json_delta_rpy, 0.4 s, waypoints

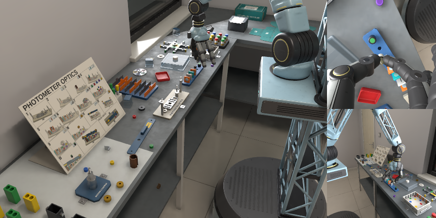R 496 -326 89, -5 5 -100, -69 72 7, 2, tips 0 -14 175, 30 102 174, 0 12 178, -30 102 174. Base. Camera 255 1297 888, 22 -79 -58, -97 -25 -1

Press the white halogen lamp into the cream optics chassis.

{"arm": {"position": {"x": 5.3, "y": 32.6, "z": 52.2}, "rotation": {"roll": -0.2, "pitch": 0.4, "yaw": -2.9}, "grip": 0.00, "thumb": {"thumb_x": 0.0, "thumb_y": 22.7, "thumb_z": -10.8}, "index": {"index_x": 0.0, "index_y": -2.3, "index_z": 1.4}, "middle": {"middle_x": 0.0, "middle_y": -34.0, "middle_z": -18.9}, "ring": {"ring_x": 0.0, "ring_y": -2.3, "ring_z": 1.3}}, "base": {"forward": 0.2, "left": 0.0, "turn_left": 0.0}}
